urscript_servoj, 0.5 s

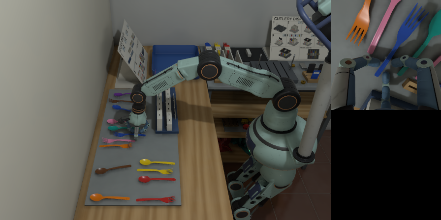R joints 3 57 63 5 50 84, 659 -22 866, 9 5 -100, 1 -100 -5, 30, tips 0 -22 133, 19 11 132, -21 12 133. Torso joints 303. Base. Camera 530 1086 1973, -1 -76 -65, -100 0 2
servoj([0.0532, 0.9997, 1.0913, 0.0800, 0.8668, 1.4637])
rq_move(202)
set_thumb([0.000, -0.022, 0.133])
set_index([0.019, 0.011, 0.132])
set_middle([-0.021, 0.012, 0.133])
set_torso([0.303])
set_base([0.000, 0.000, 0.0000])

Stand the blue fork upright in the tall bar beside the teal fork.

servoj([0.0490, 1.1690, 0.6775, 0.0602, 1.1825, 1.4880])
rq_move(203)
set_middle([-0.019, 0.011, 0.132])
